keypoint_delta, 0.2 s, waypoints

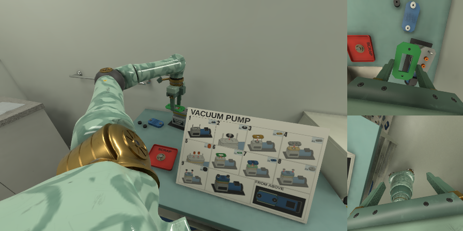R 399 331 -91, 0 100 0, 39 0 -92, 110. L 12 336 609, -1 100 2, 49 -1 87, 58. Base. Head 67 33. Camera 1354, 0 55 84, 100 0 0

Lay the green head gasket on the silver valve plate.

R500500500 L516502527496501492506500509 B500500500
